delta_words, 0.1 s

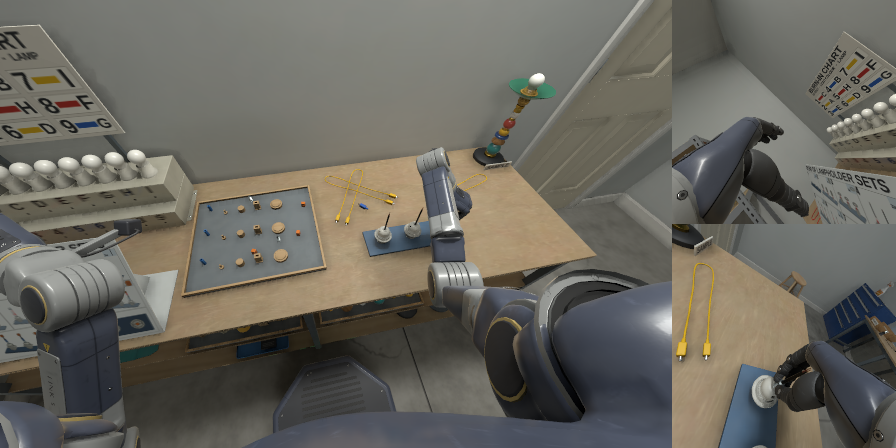R 364 606 481, 0 100 0, 99 0 -13, 0, tips 14 40 124, 24 55 125, 6 53 124, -10 42 57, -22 42 52. L -520 319 194, -76 62 19, 54 77 -36, 96, tips 15 12 123, 21 -106 124, 4 -106 125, -13 -107 122, -28 -104 102. Base. Head -11 54. Camera 711, 0 81 59, 100 0 0

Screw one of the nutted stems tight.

R right 1 ccw 20 open 12t501492500i500504500m501508501r500499505l501498507 L right 0 B500500500
